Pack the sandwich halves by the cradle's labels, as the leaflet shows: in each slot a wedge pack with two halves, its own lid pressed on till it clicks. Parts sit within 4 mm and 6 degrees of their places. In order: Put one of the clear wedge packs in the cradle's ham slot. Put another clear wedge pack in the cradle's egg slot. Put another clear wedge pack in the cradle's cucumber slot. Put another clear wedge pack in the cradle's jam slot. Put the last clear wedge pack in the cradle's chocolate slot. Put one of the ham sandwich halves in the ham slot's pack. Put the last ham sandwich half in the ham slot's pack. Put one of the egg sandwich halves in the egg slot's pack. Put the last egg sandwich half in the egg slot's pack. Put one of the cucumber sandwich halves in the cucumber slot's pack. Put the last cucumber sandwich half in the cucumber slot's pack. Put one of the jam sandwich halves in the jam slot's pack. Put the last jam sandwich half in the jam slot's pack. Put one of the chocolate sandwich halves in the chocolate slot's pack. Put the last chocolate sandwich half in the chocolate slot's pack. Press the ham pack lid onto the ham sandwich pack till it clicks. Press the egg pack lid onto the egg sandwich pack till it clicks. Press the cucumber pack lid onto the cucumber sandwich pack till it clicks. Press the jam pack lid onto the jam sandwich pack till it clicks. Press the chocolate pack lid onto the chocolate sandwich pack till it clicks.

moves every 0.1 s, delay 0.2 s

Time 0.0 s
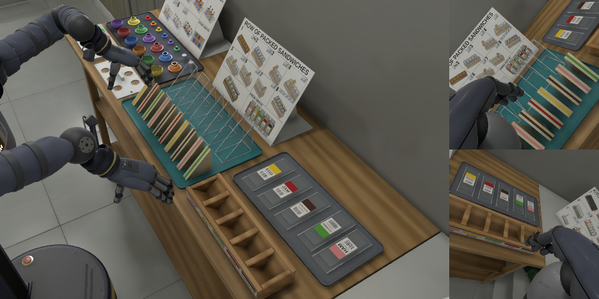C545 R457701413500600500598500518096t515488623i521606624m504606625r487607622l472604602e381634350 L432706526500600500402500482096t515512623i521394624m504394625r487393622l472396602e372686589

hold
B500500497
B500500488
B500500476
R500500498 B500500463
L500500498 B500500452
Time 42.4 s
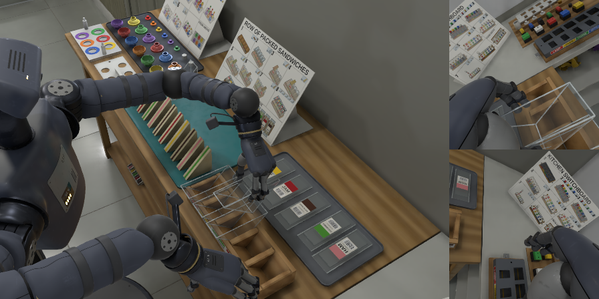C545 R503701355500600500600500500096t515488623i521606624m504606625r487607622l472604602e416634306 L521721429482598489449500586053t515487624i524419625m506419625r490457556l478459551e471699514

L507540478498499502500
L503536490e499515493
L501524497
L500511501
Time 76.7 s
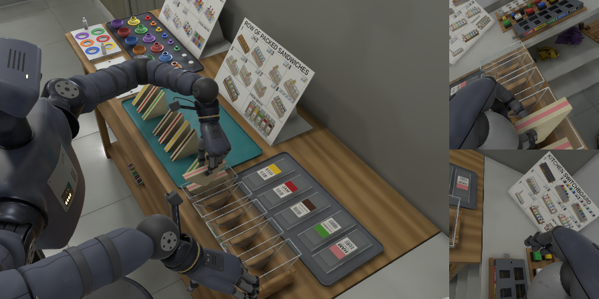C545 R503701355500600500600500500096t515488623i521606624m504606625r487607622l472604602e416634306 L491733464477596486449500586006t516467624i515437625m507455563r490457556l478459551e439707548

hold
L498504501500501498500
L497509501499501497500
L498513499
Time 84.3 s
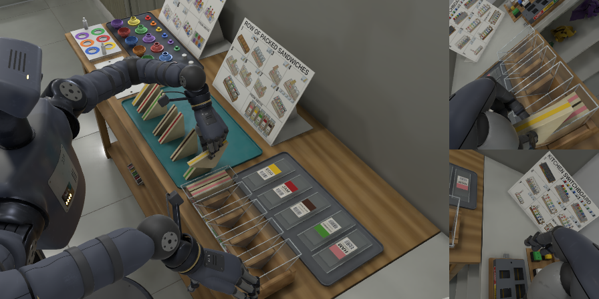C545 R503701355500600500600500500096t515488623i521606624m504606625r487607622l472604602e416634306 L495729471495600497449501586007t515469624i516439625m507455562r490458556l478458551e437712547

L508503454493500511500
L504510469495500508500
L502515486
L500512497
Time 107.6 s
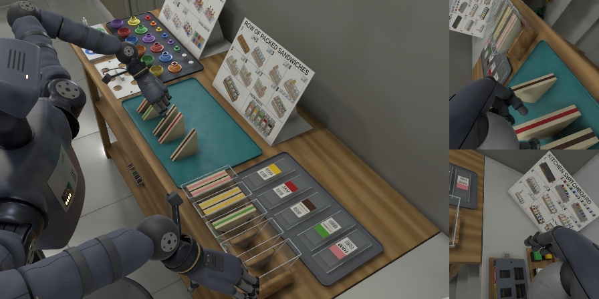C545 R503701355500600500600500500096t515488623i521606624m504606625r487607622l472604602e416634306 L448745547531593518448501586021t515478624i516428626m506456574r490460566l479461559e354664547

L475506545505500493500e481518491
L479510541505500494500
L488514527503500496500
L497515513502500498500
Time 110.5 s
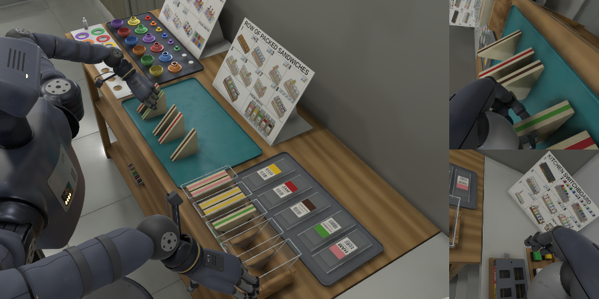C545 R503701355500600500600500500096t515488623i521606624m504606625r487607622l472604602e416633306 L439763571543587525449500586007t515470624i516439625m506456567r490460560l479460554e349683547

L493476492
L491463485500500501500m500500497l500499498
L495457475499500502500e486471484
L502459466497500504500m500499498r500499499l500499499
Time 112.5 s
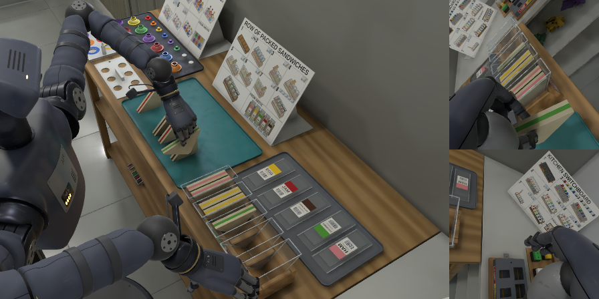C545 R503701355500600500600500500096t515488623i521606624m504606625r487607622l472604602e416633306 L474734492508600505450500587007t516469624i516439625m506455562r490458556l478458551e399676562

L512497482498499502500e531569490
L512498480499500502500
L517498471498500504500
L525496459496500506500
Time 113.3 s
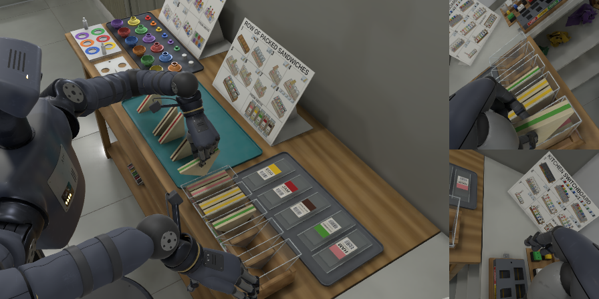C545 R503701355500600500600500500096t515488623i521606624m504606625r487607622l472604602e416633306 L490731466495600496449501586007t516469624i516439625m506455562r490458556l478458551e437721543

L529495452496500506500
L529496452495500506500
L529497453495500506500
L528498456496500506500
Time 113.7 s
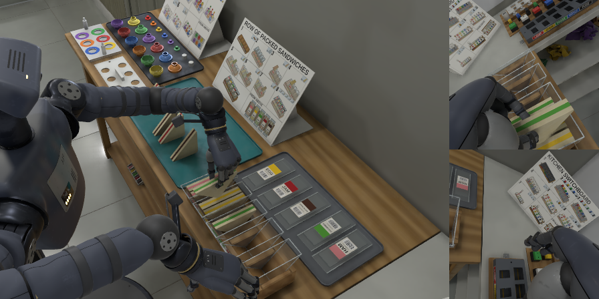C545 R503701355500600500600500500096t515488623i521606624m504606625r487607622l472604602e416633306 L502729444485598491449500586007t516469624i516439625m506455562r490458556l478458551e456723524

L520503468497500504500
L511510483
L504510495498499500500
L500505500
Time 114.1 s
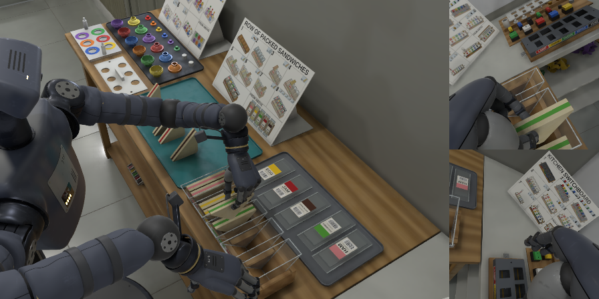C545 R503701355500600500600500500096t515488623i521606624m504606625r487607622l472604602e416633306 L510731430478597487449500586007t516469624i516439625m506455562r490458556l478458551e464723510

hold
L500500500
hold
L500504500501501499500
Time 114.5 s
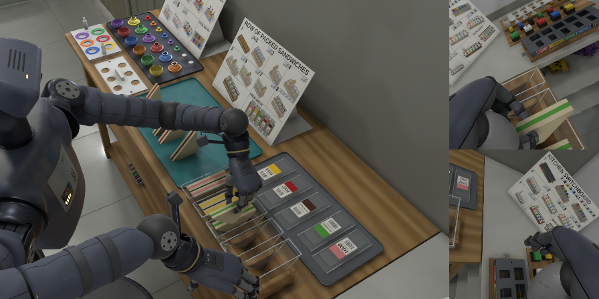C545 R503701355500600500600500500096t515488623i521606624m504606625r487607622l472604602e416633306 L511732430478597486449501586007t516469624i516439625m506455562r490458556l478458551e464724510

L500509501502501497500
L500513499502501497500
L501515497
L501520498
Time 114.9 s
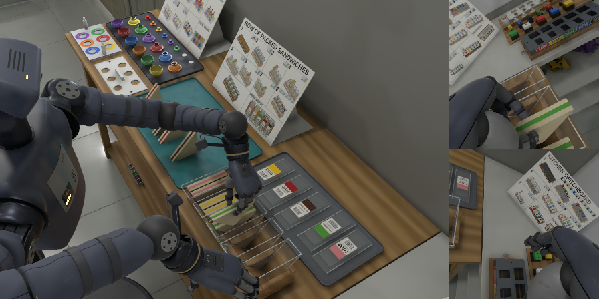C545 R503701355500600500600500500096t515488623i521606624m504606625r487607622l472604602e416633306 L511736430481597488450501586007t516469624i516439625m506455562r490458556l478458551e463725510

L500526500t500492497i500507498
L499527501t500497499i500503499
L500521501t500501500i500499500
L500512501t500502500i500498500
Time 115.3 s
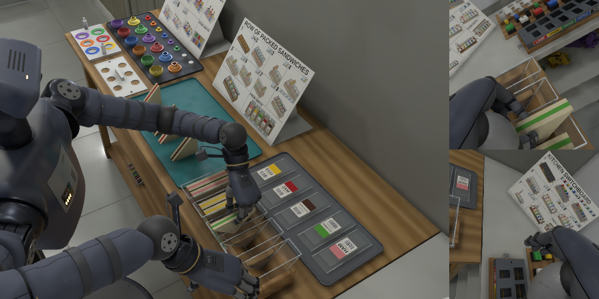C545 R503701355500600500600500500096t515488623i521606624m504606625r487607622l472604602e416634306 L511747429481597488450501587008t516470624i515439625m506455562r490458556l478458551e460729511

Lt500503500i500497500
L499501500t500504500i500497500
Lt500505500i500493500m500501504r500500503l501502502
L500500500i500493500m500501506r500501504l501502503
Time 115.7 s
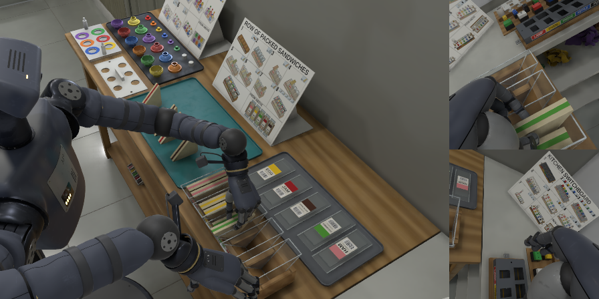C545 R503701355500600500600500500096t515488623i521606624m504606625r487607622l472604602e416633306 L511749429481597488450501587013t516473624i516436625m506455562r490458556l478458551e459731511

Lt499502500m500500506r500502507l500502506
Lm500500506
Lm500500505r500500504
Li500501500m500501504r500500502l501500502
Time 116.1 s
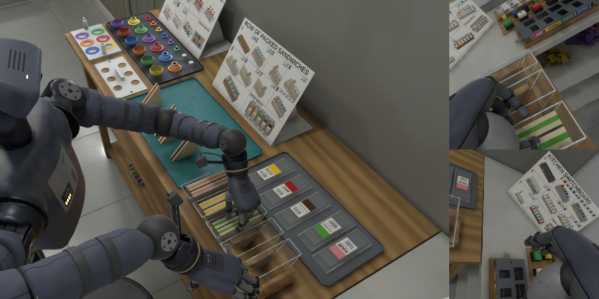C545 R503701355500600500600500500096t515488623i521606624m504606625r487607622l472604602e416633306 L511749429481597488450501587019t515477624i516429625m506456570r490460563l478461557e459731511

L499493501m500500502r500500502
L498485504t500501500i499500500m500500502l501500502
L491483518502500497500r500500501l500500501
L481487534504500494500
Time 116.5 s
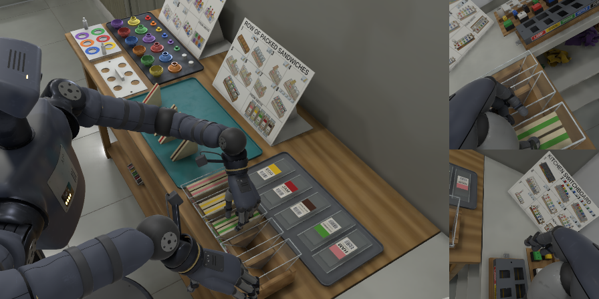C545 R503701355500600500600500500096t515488623i521606624m504606625r487607622l472604602e416633306 L511746430481597488450501587019t515477624i515429625m506456574r490459565l479461559e460730511

L475493545505500492500
L472498549505500492500
L472500550505500492500
L472502550505500492500
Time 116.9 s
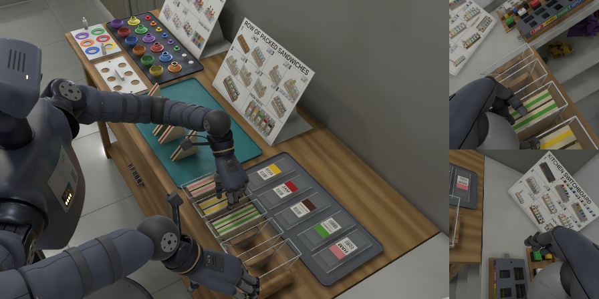C545 R503701355500600500600500500096t515488623i521606624m504606625r487607622l472604602e416634306 L502742447492600494450501586020t515478624i515429625m506456574r490459566l479461559e450728528

L472502550505500492500
L472502550506500492500
L472502550506500492500
L473502550505500492500
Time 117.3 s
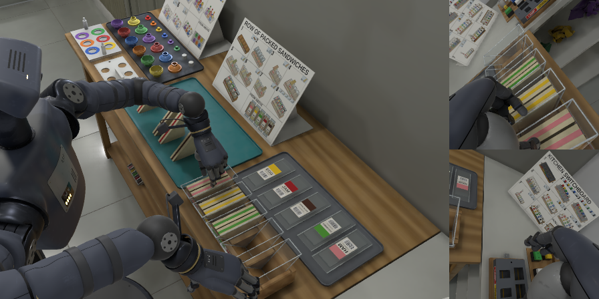C545 R503701355500600500600500500096t515488623i521606624m504606625r487607622l472604602e416634306 L490743469505600502449501586020t515478624i515429625m506456574r490459566l479461559e429722547

L475502545505500493500
L478501538504500494500
L481501534504501495500
L480501536504501494500e466403498
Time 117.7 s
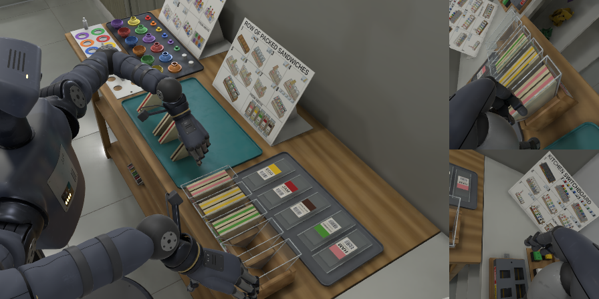C545 R503701355500600500600500500096t515488623i521606624m504606625r487607622l472604602e416634306 L480744489517598509449501586020t515478624i515428625m506456574r490459566l479461559e405697561

Re501502498 L478502540504500493500e463417488
L475501546504499492500e459436482
L473501550505499492500e456458481
L473501552506499492500e448484484
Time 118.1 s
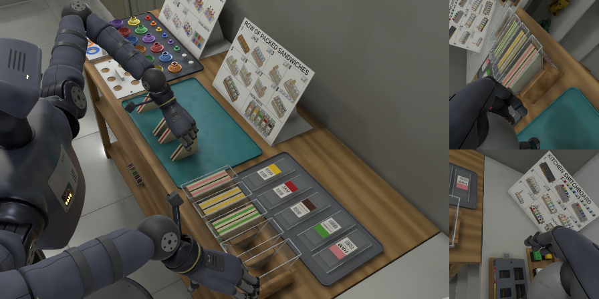C545 R503701355500600500600500500096t515488623i521606624m504606625r487607622l472604602e417634306 L471745506526595515450500587020t515478624i515428625m506456574r490459566l479461559e389661558

L473502552506500492500e442507486
L473505550506501492500
L475508547505501492500
L482513535504500494500
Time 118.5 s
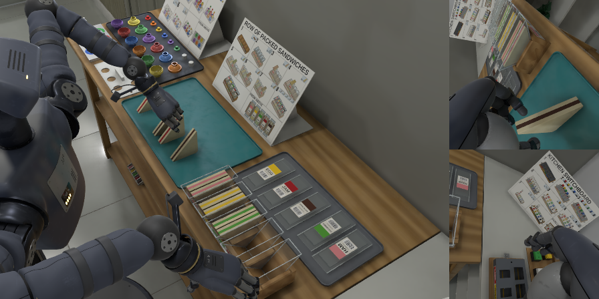C545 R503701355500600500600500500096t515488623i521606624m504606625r487607622l472604602e417634306 L460745529538590523449500586020t515478624i515428625m506456574r490459566l479461559e365661551

L493518519
L500515507
hold
L500501500
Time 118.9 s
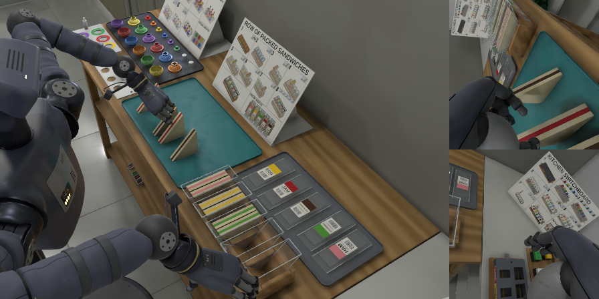C545 R503701355500600500600500500096t515488623i521606624m504606625r487607622l472604602e416634306 L456751539543587525449500586020t515478624i515428625m506456574r490459566l479461559e357669550

hold
hold
hold
L501506500
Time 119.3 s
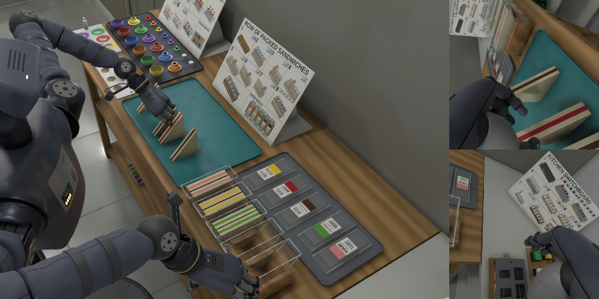C545 R503701355500600500600500500096t515488623i521606624m504606625r487607622l472604602e416634306 L456751539543587526449500586020t515478624i515428625m506456574r490459566l479461559e357669550

L502513501
L503519502
L503522503500500499500t500497500i500503500
L503520502t500496500i500504500
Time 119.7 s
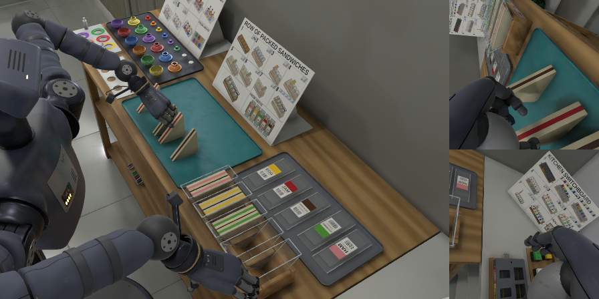C545 R503701355500600500600500500096t515488623i521606624m504606625r487607622l472604602e416634306 L457756539543587526449500586020t515478624i515428625m506456574r490459566l479461559e359671552

L502514501
L501507500t500497500i500504500
Li500504500
Lt500498500i500504500
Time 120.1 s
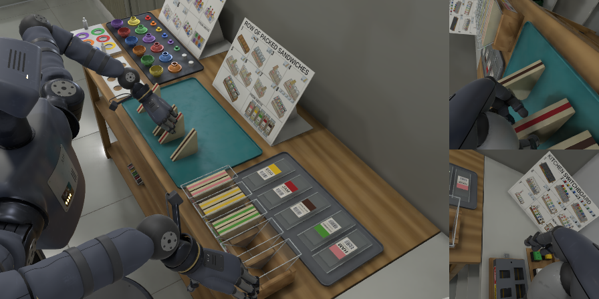C545 R503701355500600500600500500096t515488623i521606624m504606625r487607622l472604602e416634306 L458763540543586525449500586014t515474624i515432625m506456574r490459566l479461559e362675554

Lt499497500i500504500
Li501504500
Lt500501500i500501500
Lt501496499i501505498m500500499l500500499
Lt501492498i501509497m500500497r500500497l501500497
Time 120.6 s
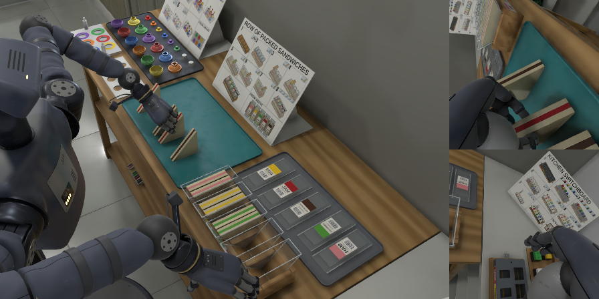C545 R503701355500600500600500500096t515488623i521606624m504606625r487607622l472604602e416634306 L458762540543586525449500586011t515472624i515436626m506456574r490459566l479461559e362675554

Lt501489497i501510497
Lm500500497r500500497l501499497
L500500500m500500497r500500497l501500498
Lt501490498m500500497l500500498
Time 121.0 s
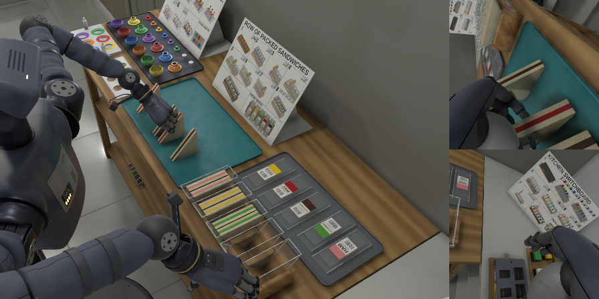C545 R503701355500600500600500500096t515488623i521606624m504606625r487607622l472604602e416634306 L458763540543586525449500586009t515471624i515438625m507456572r490459563l479461557e362675554

Lm500500497r500500497l500500498
hold
L500499500i502509498m500500497r499500497l500499498
L497493498
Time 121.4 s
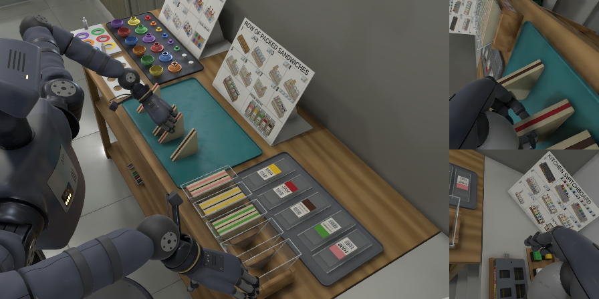C545 R503701355500600500600500500096t515488623i521606624m504606625r487607622l472604602e416634306 L458763540543586525449500586007t516469624i515439625m507456568r491460559l479460554e362675554

L494484496m500500497r500499498l500499498
L491469491t501490498i501510497m500500497e485479488
L491459485499500501500e485472485
L498457476498500503500m500499498r499499499l500499499
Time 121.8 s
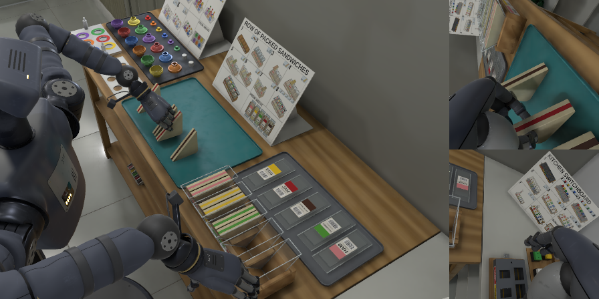C545 R503701355500600500600500500096t515488623i521606624m504606625r487607622l472604602e416634306 L456756538543586525449500586007t516469624i516439625m507456564r490459557l479459552e358671551

L509461469498500504500
L521472464497500505500
L530482461496500506500
L535490458495501507500
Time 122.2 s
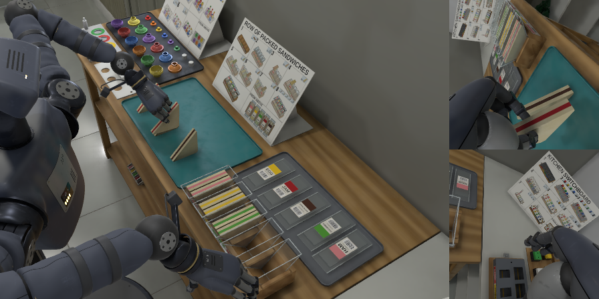C545 R503701355500600500600500500096t515488623i521606624m504606625r487607622l472604602e417634306 L458739525538589523449499586007t516469624i516439625m507455562r490458556l478458551e362657548

L536493457495501507500e559496517
L536494457495500506500e556514518
L534494459496500505500e548542522
L526495468496500504500e534553520
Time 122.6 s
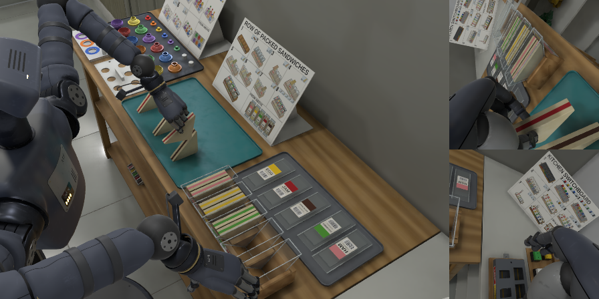C545 R503701355500600500600500500096t515488623i521606624m504606625r487607622l472604602e417634306 L473736507528594517450499587007t516469624i516439625m507455562r490458556l478458551e387654555

L518495478497499503500e524554514
L513496483498500502500e521564509
L512497484498500502500
L513497484498499502500
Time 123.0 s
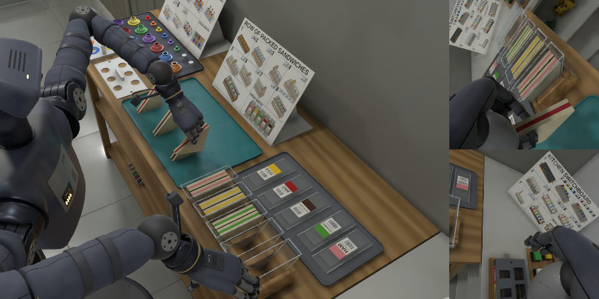C545 R503701355500600500600500500096t515488623i521606624m504606625r487607622l472604602e416634306 L481735496522597513450500587007t516469624i516439625m507455562r490458556l478458551e400680562

L518497477498499504500
L524496466497500505500
L527494458496501507500
L528493454496501507500
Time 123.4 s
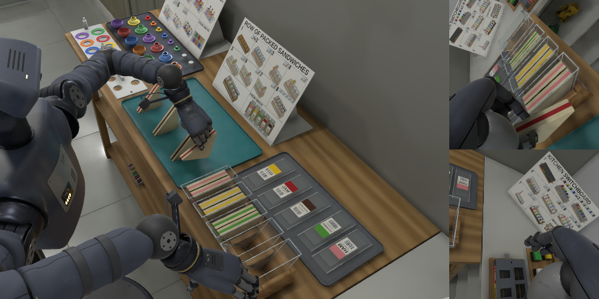C545 R503701356500600500600500500096t515488623i521606624m504606625r487607622l472604602e416634306 L488733486517598509449501586007t516469624i516439625m507455562r490458556l478458551e417713555

L528493452496500507500
L526494452496500508500
L525494452495500508500
L524493452495500507500
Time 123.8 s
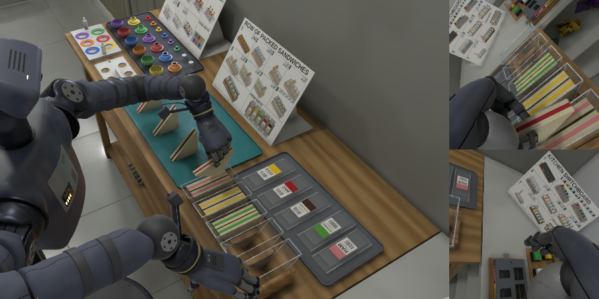C545 R503701355500600500600500500096t515488623i521606624m504606625r487607622l472604602e416634306 L500731465505600503450500586007t516469624i516439625m507455562r490458556l478458551e443722538

L523493451495500507500
L522494450495500508500
L520494450495500508500
L518493450494500508500
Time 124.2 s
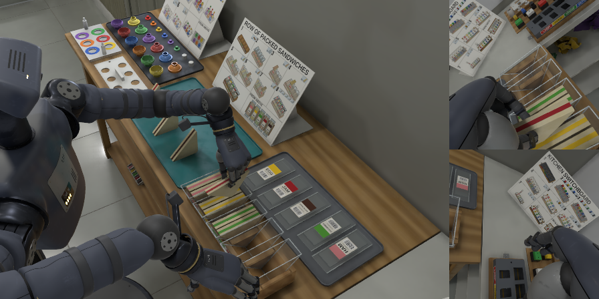C545 R503701355500600500600500500096t515488623i521606624m504606625r487607622l472604602e416634306 L509728444493600496450500586007t516469624i516439625m507455562r490458556l478458551e460722519

L516497451494500507500
L515504454495500507500
L512511466496499505500
L506516482
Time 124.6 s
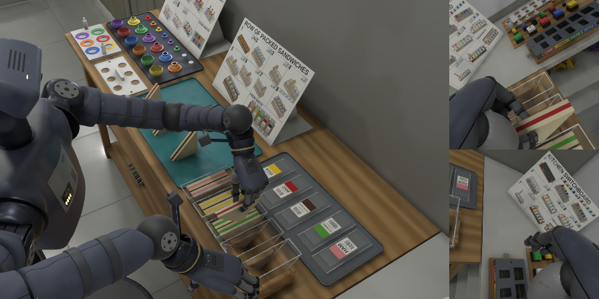C545 R503701355500600500600500500096t515488623i521606624m504606625r487607622l472604602e416634306 L516727422480597489450499587007t516469624i516439625m507455562r490458556l478458551e469720501

L502514496
L500507501499500500500
hold
hold
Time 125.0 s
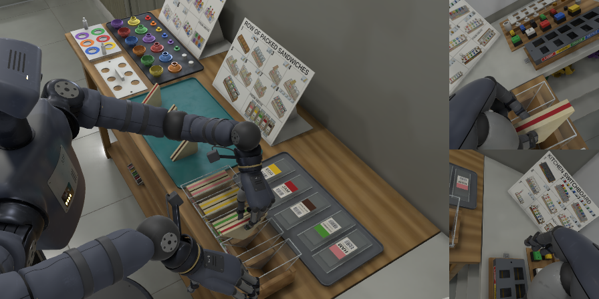C545 R503701355500600500600500500096t515488623i521606624m504606625r487607622l472604602e416634306 L518732418478597487450500586007t516469624i516439625m507455562r490458556l478458551e469722497

hold
L500504500
L501510501
L501517502500500501500t502490497r500499499
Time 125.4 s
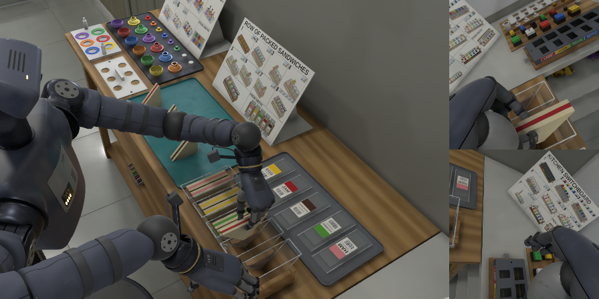C545 R503701355500600500600500500096t515488623i521606624m504606625r487607622l472604602e416634306 L518733417478597487450500586007t516469624i516439625m507455562r490458556l478458551e469722497

L500521502
L499523501
L499523501t501492498i501507498
L499521501t500497499i500502499
